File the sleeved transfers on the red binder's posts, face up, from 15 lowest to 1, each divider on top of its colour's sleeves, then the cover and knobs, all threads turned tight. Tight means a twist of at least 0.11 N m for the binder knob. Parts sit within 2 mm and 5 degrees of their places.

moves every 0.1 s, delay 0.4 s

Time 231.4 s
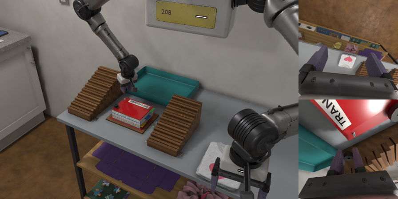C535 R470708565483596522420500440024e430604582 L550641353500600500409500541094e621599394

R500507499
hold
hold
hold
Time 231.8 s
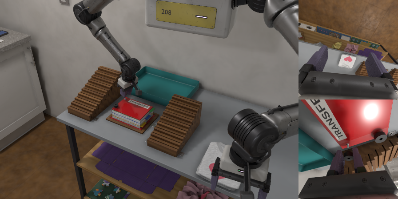C535 R470710558480596520429500429024e430608580 L550641353500600500409500541094e621599394

R500503500
R501505499
R501504499
R501502500
R500502500
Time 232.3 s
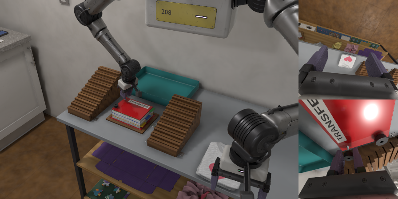C535 R470711559480596520429500429024e431608580 L550641353500600500409500541094e621599394

R500504500
R500504500
R500504500
hold
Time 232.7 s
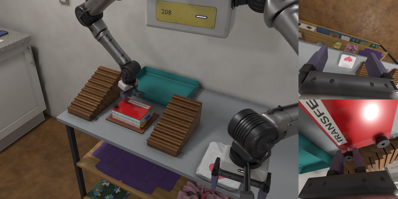C535 R471713558480596520429500429024e432609580 L550641353500600500409500541094e621599394

hold
hold
R500500500500500500510
hold
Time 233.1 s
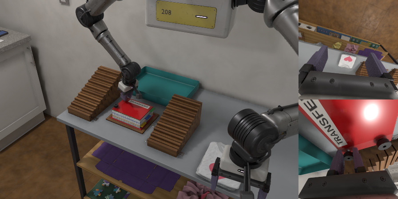C535 R471714558481596520429500429024e433610579 L550641353500600500409500541094e621599394

hold
hold
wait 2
R499501501497500497500
R498503502492500492500
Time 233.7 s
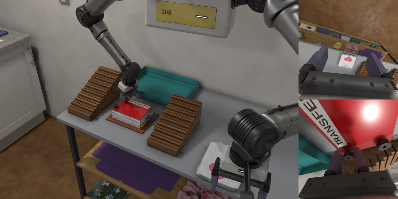C535 R471714558481596520429500429034e433610579 L550641353500600500409500541094e621599394

R497504503488500488500
R497504502487500487500
R499503502490500489500
R500502501495500494500
R500500500
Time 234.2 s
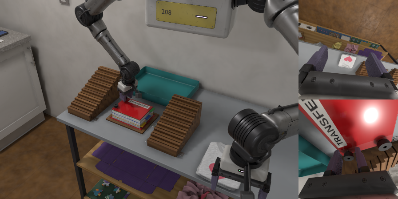C535 R470715559488599512429500429034e429607580 L550641353500600500409500541094e621599394

hold
hold
R500500500500500500485
hold
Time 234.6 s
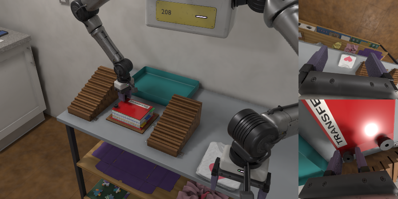C535 R470717559500600500429500429034e427604581 L550641353500600500409500541094e621599394

hold
hold
hold
hold
R500500500500504500493
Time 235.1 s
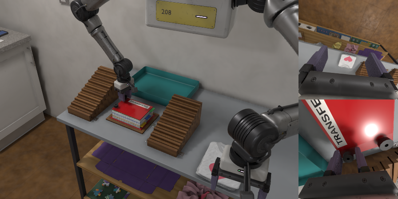C535 R470716559500600500429500429030e427603581 L550641353500600500409500541094e621599394

R500500500500511500504
R500501500500525500500
R500501500500542500500
R500501500500553500500e519496518
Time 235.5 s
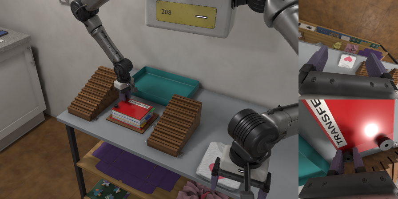C535 R470716559500600500429500430024e428603581 L550641353500600500409500541094e621599394

R500501500500556500500
R500501500500557500500
R500501500500557500500
R500501500500557500500
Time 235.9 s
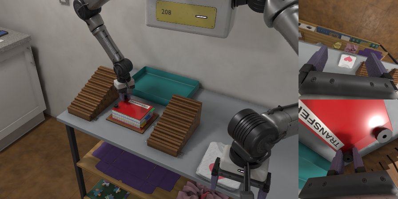C535 R470716559500600500405500469024e433602586 L550641353500600500409500541094e621599394

R500501500500557500500e538499519
R500500500500556500500
R500500500500556500500
R500500500500557500500e548501513
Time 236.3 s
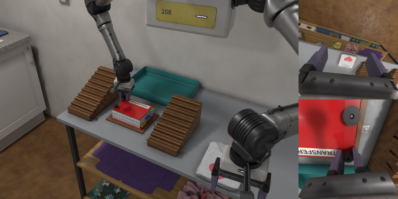C535 R470716559500600500413500549024e447601595 L550641353500600500409500541094e621599394

R500500500500556500500
R500500500500555500500e551505505
R500500500500556500500
R500500499500556500500e554508496
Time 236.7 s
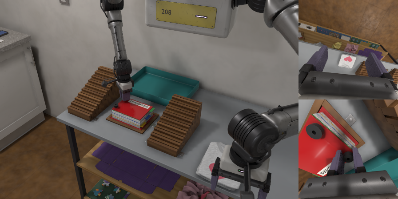C535 R469716559500600500478500598024e465600602 L550641353500600500409500541094e621599394

R500500499500556500500
R500500499500556500500e553511486
R500500499500556500500
R500500499500556500500e550514477
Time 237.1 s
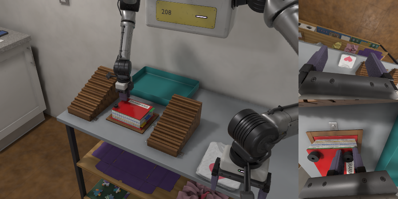C535 R469716559500600500557500582024e488603602 L550641353500600500409500541094e621599394

R500500500500556500500
R501500500500543500500
R501500500500521500500
hold
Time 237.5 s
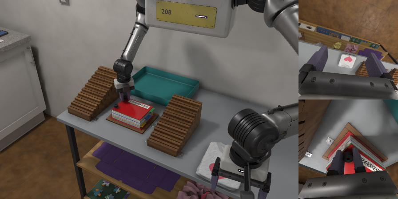C535 R469717559500600500599500512024e510608594 L550641353500600500409500541094e621599394

R500500499500500500500
hold
hold
hold
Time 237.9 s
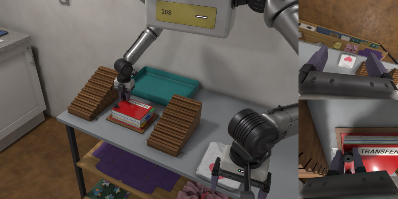C535 R470717559500600500593500463024e520612587 L550641353500600500409500541094e621599394

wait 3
R500500498500499500510
R500500498500500500508
hold
R500500499
hold
hold
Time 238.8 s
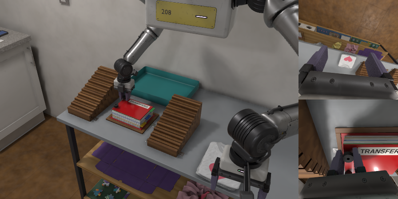C535 R470717559500600500593500463024e520612586 L550641353500600500409500541094e621599394

R500500500500487500500e488494510
R500500500500465500500
R499500501500449500500e456485529
R499500501500444500500
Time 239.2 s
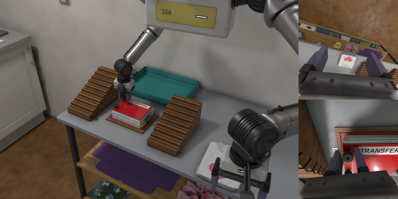C535 R470717559500600500593500463032e520612586 L550641353500600500409500541094e621599394

R500499501500443500500e446485523
R501499500500444500500
R500500500500444500500
R500501499500444499500e443491507
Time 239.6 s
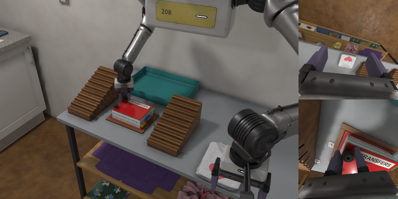C535 R469717559500600500597500526032e504607597 L550641353500600500409500541094e621599394

R500500500500444499500
R499499500500444500500
R500500500500445500500e447497492
R500500499500445500500
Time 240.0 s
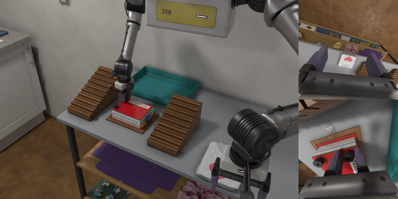C535 R470717559499600500545500589032e482602602 L551641353500600500409500541094e621599394

R499500500500444500500
R500500500500444499500
R500500500501444499500
R500500500501445500500
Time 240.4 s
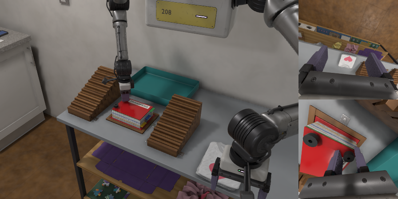C535 R470717559499600500464500593032e459600600 L550641353500600500409500541094e621599394

R500500500500445500500
R500500500500444500500e468504476
R499500500500444500500
R500500500500444500500
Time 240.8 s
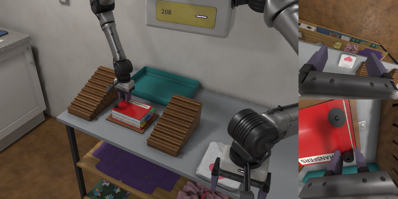C535 R470717559500600500407500536032e442601593 L550641353500600500409500541094e621599394

R501500500501444500500
R500500500501444500500
R500500499500444500500
R500500500500444500500
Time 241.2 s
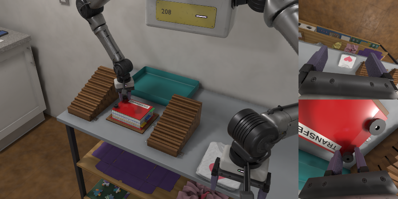C535 R470717559500600500410499455032e430603583 L550641353500600500409500541094e621599394

R501500500500443500500
R500500500500444500500
R500500500501444500500
R500500500501444500500
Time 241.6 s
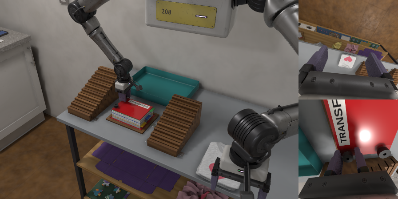C535 R470716559499600500473500404032e424605576 L550641353500600500409500541094e621599394

R500500499500444500500
R500500500500443500500
R500500500500443500500
R500500500501444500500
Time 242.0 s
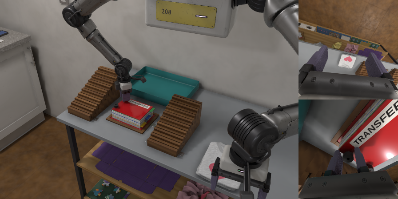C535 R470716559500600500553500415032e419607568 L550641353500600500409500541094e621599394

R500500500501444500500
R500500500500444500500e493506480
R500500500500444500500
R500500500500443500500
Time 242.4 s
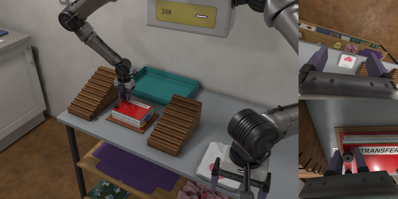C535 R470716559499600500598500482032e416609562 L550641353500600500409500541094e621599394

R501500500501456500500
R500501500500479500500
R500500500500494500500
hold
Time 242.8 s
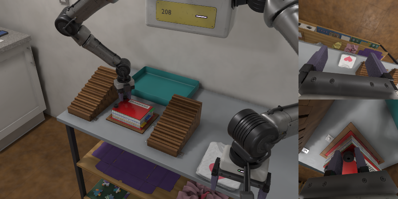C535 R469716559500600500579501561032e413611554 L550641353500600500409500541094e621599394

hold
R500500500500501500487
R500500500
hold
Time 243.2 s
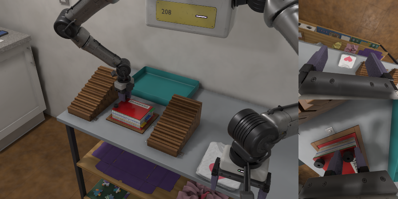C535 R470716559500600500566501575032e413612552 L550641353500600500409500541094e621599394

hold
hold
hold
R500501500500504500494
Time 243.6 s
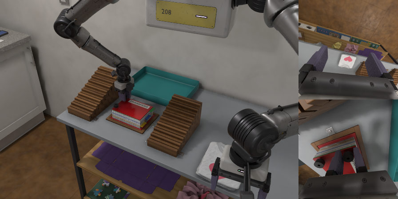C535 R470716559500600500566500575024e413612552 L550641353500600500409500541094e621599394

R500501500500511500500
R500501500500525500500
R500501500500542500500
R500501500500553500500
R500501500500557500500
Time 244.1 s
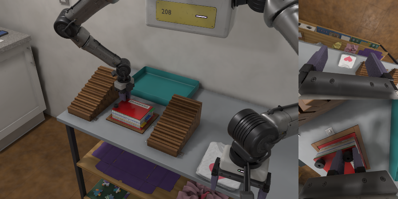C535 R470716559500600500572500570023e413612553 L550641353500600500409500541094e621599394

R500501500500558500500
R500501500500557500500
R500501500500557500500
R500501500500557500500
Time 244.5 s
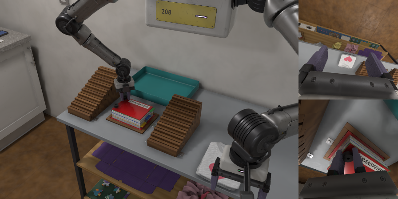C535 R470716559500600500600500507023e415610559 L550641353500600500409500541094e621599394

R500501500499557500500
R501501500499557500500
R501501499500557500500
R501501499500556500500
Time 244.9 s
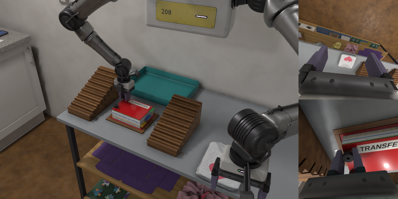C535 R469717559500600500572500431023e418607566 L550641353500600500409500541094e621599394

R501501499500556500500
R501501499500557500500e511496515
R501501499500557500500
R501501499499556500500
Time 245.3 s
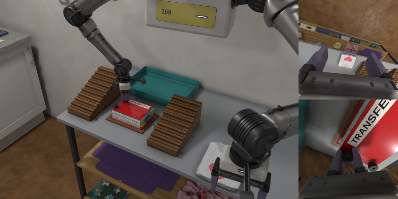C535 R469717559500600500497500400023e422605574 L550641353500600500409500541094e621599394

R501501499499556500500
R500501499500557500500
R500500499500557499500
R500500499500556500500
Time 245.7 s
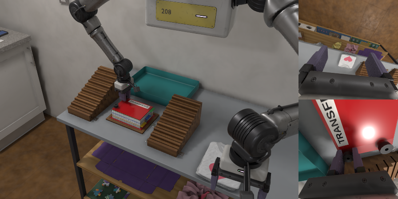C535 R470717559500600500424500434023e428604581 L550641353500600500409500541094e621599394

R500500500500556500500e527497520
R501500500499556500500
R501500500499556500500
R501500500500556500500
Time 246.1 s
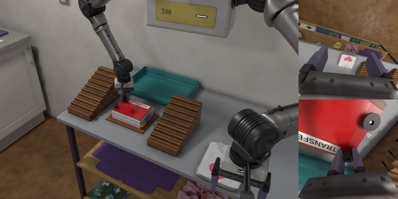C535 R469717559500600500401500512023e438602590 L550641353500600500409500541094e621599394

R501500499500556500500
R501500499499557500500e545501514
R501500499499557500500
R500500499500556500500
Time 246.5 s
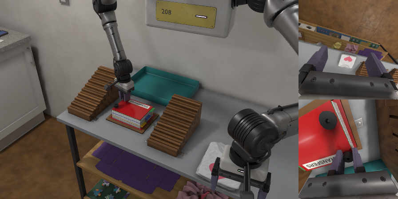C535 R469717559500600500442500581023e453601598 L550641353500600500409500541094e621599394

R500500499500556500500
R500500499499556500500e553506499
R501500499499556500500
R501500499500555500500
